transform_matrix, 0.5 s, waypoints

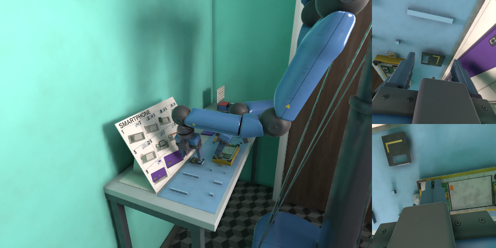R 423 65 824, 37 -2 -93, -7 -100 0, 4. L 515 170 847, -2 -33 -94, 100 -7 0, 70. Base. Camera 210 917 1309, 37 -85 -36, -92 -38 -5
right matrix: 0.925 -0.071 0.374 0.423 -0.067 -0.997 -0.024 0.065 0.375 -0.003 -0.927 0.824; gripper: 0.004
left matrix: 0.066 0.998 -0.020 0.515 0.941 -0.069 -0.330 0.170 -0.331 0.003 -0.944 0.847; gripper: 0.070
base: 0.000 0.000 0.000

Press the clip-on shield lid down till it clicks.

right matrix: 0.927 -0.122 0.353 0.421 -0.124 -0.992 -0.019 0.053 0.353 -0.026 -0.935 0.841; gripper: 0.034
left matrix: 0.066 0.998 -0.023 0.516 0.941 -0.069 -0.331 0.155 -0.332 0.000 -0.943 0.840
